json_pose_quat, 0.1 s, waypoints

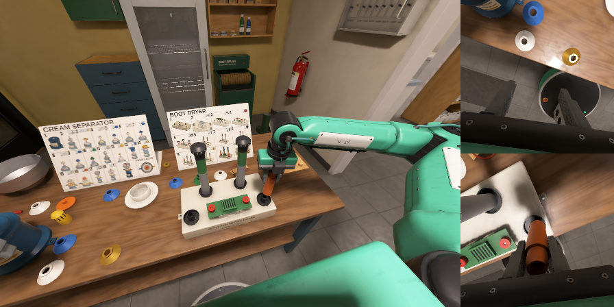R 427 -247 188, 1 -1 -100, -25 -97 0, 32. L 349 448 244, 0 0 -100, 17 -99 0, 68. Base. Head -15 42. Camera 134 -20 616, 72 -19 -67, -26 -97 0
{"right": {"position": [0.427, -0.247, 0.188], "rotation": [0.003, 0.992, -0.128, 0.004], "gripper": 0.032}, "left": {"position": [0.349, 0.448, 0.244], "rotation": [0.001, 0.996, 0.085, 0.001], "gripper": 0.068}, "base": [0.000, 0.000, 0.000], "head": [-0.262, 0.733]}

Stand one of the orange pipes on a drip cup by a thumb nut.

{"right": {"position": [0.420, -0.238, 0.184], "rotation": [-0.001, 0.992, -0.129, 0.001], "gripper": 0.024}, "left": {"position": [0.349, 0.448, 0.245], "rotation": [0.003, 0.996, 0.089, -0.002]}, "base": [0.000, -0.001, 0.000], "head": [-0.247, 0.734]}
